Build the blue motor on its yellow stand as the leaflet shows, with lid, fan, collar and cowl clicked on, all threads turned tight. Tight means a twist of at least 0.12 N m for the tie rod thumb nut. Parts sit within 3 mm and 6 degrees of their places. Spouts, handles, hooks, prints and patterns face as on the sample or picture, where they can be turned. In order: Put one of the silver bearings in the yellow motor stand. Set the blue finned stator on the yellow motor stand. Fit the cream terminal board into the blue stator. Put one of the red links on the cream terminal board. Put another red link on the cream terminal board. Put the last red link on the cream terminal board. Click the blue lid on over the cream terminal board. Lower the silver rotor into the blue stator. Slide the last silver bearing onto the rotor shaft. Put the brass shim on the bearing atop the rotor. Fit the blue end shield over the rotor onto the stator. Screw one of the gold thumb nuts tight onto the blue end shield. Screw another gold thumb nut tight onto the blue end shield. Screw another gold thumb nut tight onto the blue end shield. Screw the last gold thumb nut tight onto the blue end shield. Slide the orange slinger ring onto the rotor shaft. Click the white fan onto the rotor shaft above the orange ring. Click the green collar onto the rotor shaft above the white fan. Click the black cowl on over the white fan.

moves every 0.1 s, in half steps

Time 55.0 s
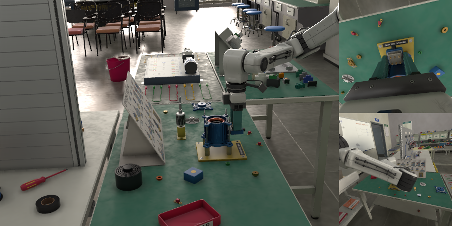C521 R548637563500600500502500400043e618577613

R500460500500490500485
R504424501500478500500
R526426509500464500500
R547462520500454500500e537452529
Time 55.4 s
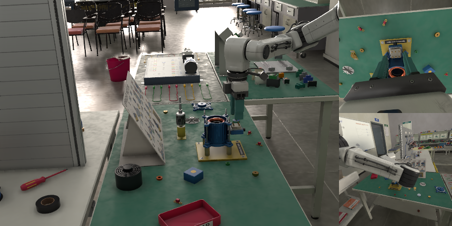C521 R550626564500600500516500401037e618570616

R564516525500448500500
R566564527500448500500
R559594523500448500500
R549602519500448500500
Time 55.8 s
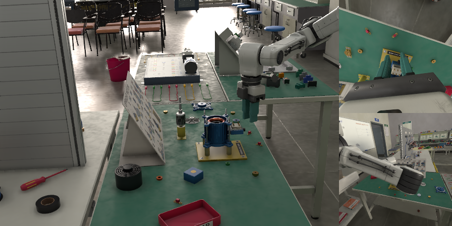C521 R562636569500600500551500414028e632568619

R540594515500454500500
R531576512500462500500
R516544506500478500500
R505516503
